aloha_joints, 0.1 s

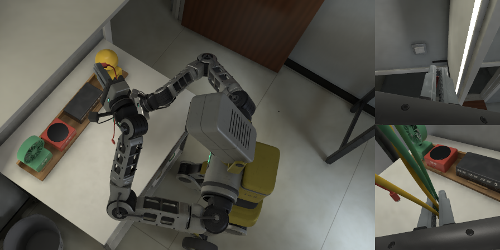R joints 51 49 -56 127 -145 61 -137, 493 -101 164, 73 41 -54, 49 -87 0, 6. L joints 92 10 -36 95 43 -66 103, 515 -47 587, 75 -66 3, -22 -20 96, 7. Torso joints 330. Base. Camera 214 473 1516, 0 -42 -91, -96 -27 12
[1.600, 0.166, -0.634, 1.666, 0.742, -1.157, 1.801, 0.06, 0.886, 0.862, -0.971, 2.220, -2.526, 1.065, -2.397, 0.06, 0.330, 0.000, 0.000, 0.000]

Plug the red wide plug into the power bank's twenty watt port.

[1.600, 0.166, -0.634, 1.666, 0.742, -1.157, 1.801, 0.00, 0.886, 0.862, -0.971, 2.220, -2.526, 1.065, -2.397, 0.06, 0.330, 0.000, 0.000, 0.000]
